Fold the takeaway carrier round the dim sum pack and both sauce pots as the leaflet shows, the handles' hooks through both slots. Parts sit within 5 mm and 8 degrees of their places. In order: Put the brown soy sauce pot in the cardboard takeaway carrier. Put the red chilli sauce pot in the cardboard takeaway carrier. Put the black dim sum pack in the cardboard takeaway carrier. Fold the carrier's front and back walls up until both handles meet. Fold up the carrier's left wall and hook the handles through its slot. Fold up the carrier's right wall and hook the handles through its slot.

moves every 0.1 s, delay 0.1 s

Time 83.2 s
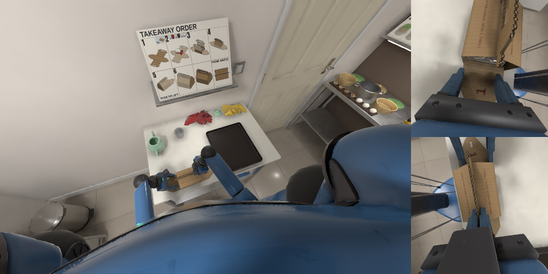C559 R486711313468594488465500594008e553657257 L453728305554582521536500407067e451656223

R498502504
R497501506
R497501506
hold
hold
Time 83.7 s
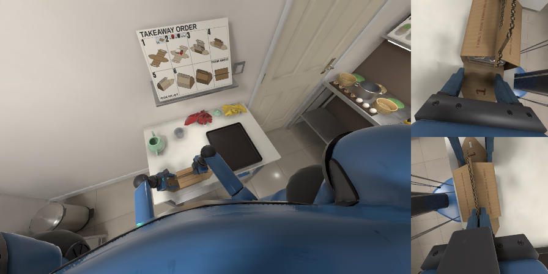C559 R486711315468594488465500594008e552657258 L453728305554582521536500407067e451656223

R499501501
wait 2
R498500503 L500502500
R498500505 L498499499500500500460
L487494498501500498460
R499501502 L474490497502500496460
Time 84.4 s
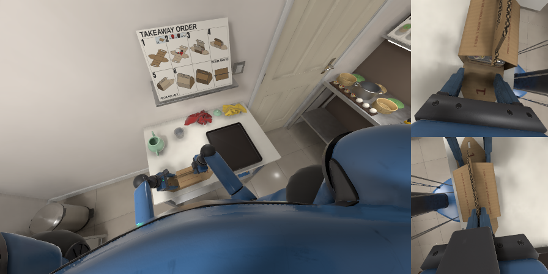C559 R486710315468594488465500594008e551657258 L453728304554582520536500407068e451656222

L461492495502500495460
L451496493501501496462
L446498493501501496500
L447500494501500496500
L456505494
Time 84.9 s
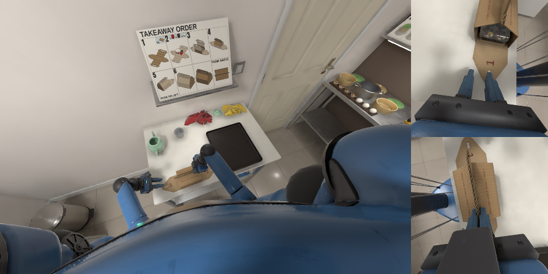C559 R485710316468594488465500594008e551657259 L430724301561576523535500406026e448657233

L468509493500501499500
L483507496
L494502499
hold
hold
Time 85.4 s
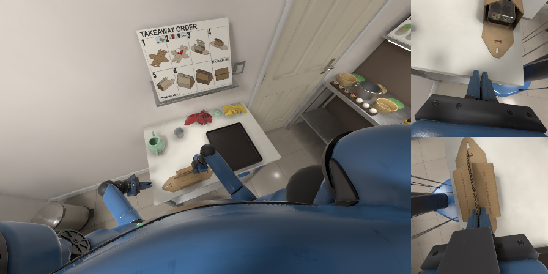C559 R486710316468594488465500594008e552657258 L416727299563574524535500406007e439656240

hold
R499493500
R499485500
R499481501
R499481501
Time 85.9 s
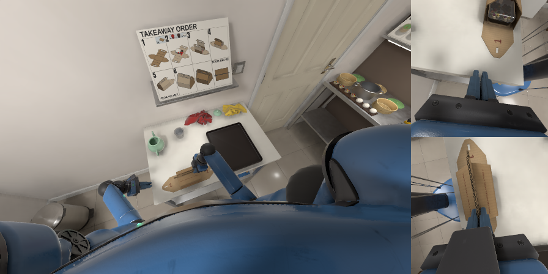C559 R486707316468594488465500594008e551657258 L416727299563574523535500406007e439656240

R498480501
R497482502
R492487505
R486493508
R483497509
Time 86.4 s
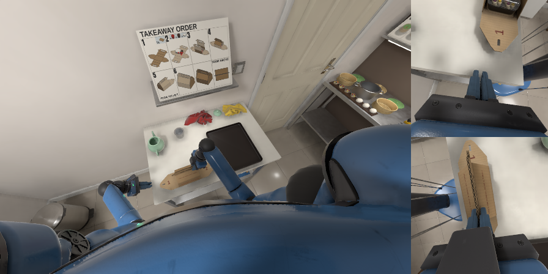C559 R483698317468594488465500594008e549657261 L416727299563574523535500406007e439656240

R483499509
R484499508
R485499508 L500500499
R491499505
hold
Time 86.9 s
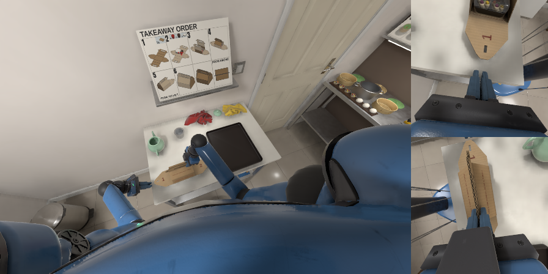C559 R474697322468594488465500594008e543656268 L416727299563574523535500406007e439656239

hold
hold
hold
R500500500 L505500503
L511500506
R500500500 L513500507
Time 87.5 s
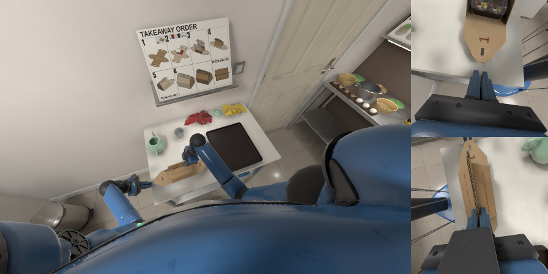C559 R474697322468594488465500594008e543656269 L417727300563574523535500406007e439656239

L512498507
L506488504
R500500500 L502479501
R500502500 L502478500
R500505500 L505481501
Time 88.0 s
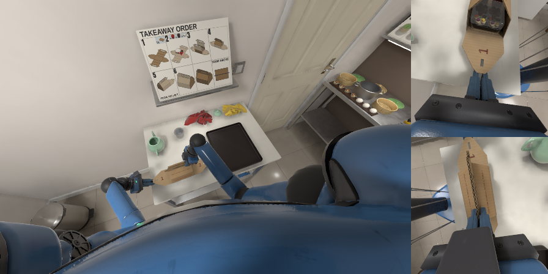C559 R474698322468594488465500594008e543656269 L421721302562575523535500406007e442657237

R500510500 L509484503
R501513500 L513487505
R501515500 L516490506
R500516499 L518493507500500499513
R500518499 L520496507
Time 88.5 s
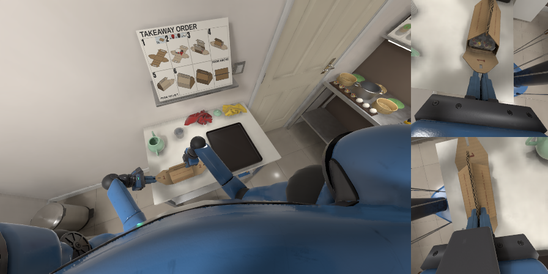C559 R474705322468594488465500594008e543656268 L428714304563574523535500406007e446657234

R500519500 L520497507
R501513500 L519497507
L517498507
L510499504
L503499501
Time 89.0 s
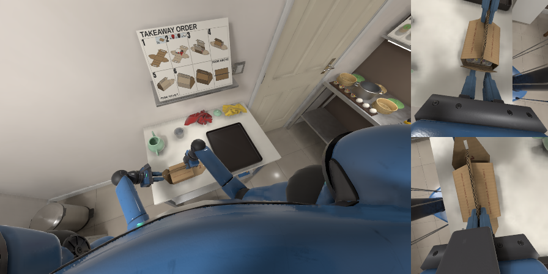C559 R474710323468594488465500594008e543656268 L438712308563574523535500406020e448657232

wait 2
R501501499 L501499501
R501501498 L502499502
L503499503
L504499502
L505499502
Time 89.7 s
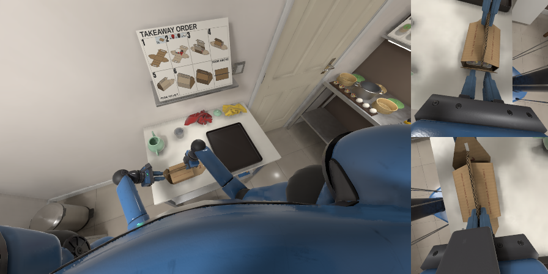C559 R474710322468594488465500594008e544656268 L439712309563574523535500406020e448657231

L506499502
L506499502
L505499502
L505499502
L506499502
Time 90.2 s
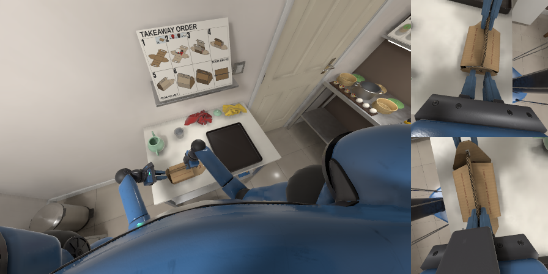C559 R474710322468594488465500594008e544656268 L442712310563574523535500406020e449657231

L506499502
L505499502
L505499502
L504499501
L502499500500500500500
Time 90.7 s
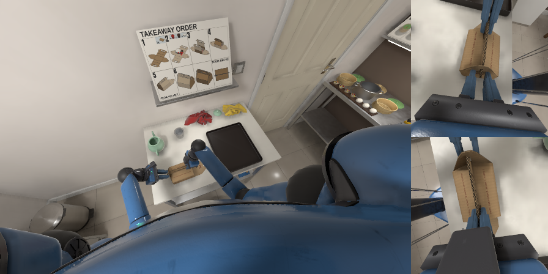C559 R474710322468594488465500594008e544656268 L444711311563574523535500406020e449657230

L502500500
hold
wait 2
R500500499
R500498499
R499497499500500500503
